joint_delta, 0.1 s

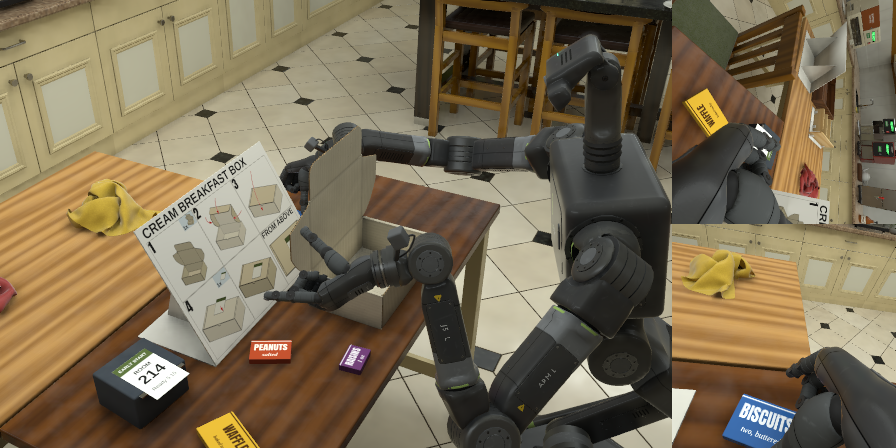R joints 66 42 -44 78 39 -64 70, 703 -323 49, 28 35 -89, 80 -60 2, 68, tips 15 -10 124, 16 102 125, 6 44 75, -10 41 66, -21 39 60. L joints 47 30 0 129 17 -90 144, 569 304 304, 91 -40 11, -38 -72 58, 72, tips 15 12 123, 16 -105 124, 6 -44 74, -10 -40 66, -22 -39 60. Torso joints 185. Base. Camera 360 1226 969, 12 -84 -53, -99 -14 -1

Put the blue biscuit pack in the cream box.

R493497498495502512492498t500504501i499498501m501500500r500499500l500500500 L500500500500500500500499t500500500i500500500m500500501r500500500l500500500 B500500500
